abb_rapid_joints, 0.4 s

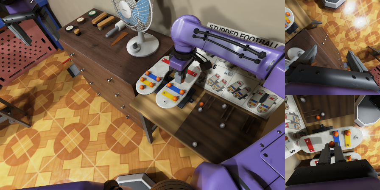R joints 103 73 72 106 -57 -100 19, 480 -368 216, 1 0 -100, -69 72 -1, 17. L joints 140 -3 23 61 17 -97 51, 588 100 417, 0 0 -100, 0 100 0, 94. Torso joints 811. Base. Camera 111 -238 681, 56 5 -83, -10 -99 -13
T_ROB_R: MoveAbsJ [103.1,73.2,71.6,105.5,-57.5,-100.1,18.8], vmax, fine, tool0;
T_ROB_R: g_MoveTo 16.8;
T_ROB_L: MoveAbsJ [140.4,-3.2,22.7,61.5,17.3,-96.6,51.1], vmax, fine, tool0;
T_ROB_L: g_MoveTo 94.0;
Set_torso [810.9];
Set_base [0.0,0.0,0.0];

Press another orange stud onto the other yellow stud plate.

T_ROB_R: MoveAbsJ [101.3,66.4,71.5,110.6,-59.3,-96.8,29.0], vmax, fine, tool0;
T_ROB_R: g_MoveTo 0.0;
T_ROB_L: MoveAbsJ [140.4,-3.2,22.7,61.5,17.3,-96.6,51.0], vmax, fine, tool0;
Set_base [-0.1,0.1,0.0];
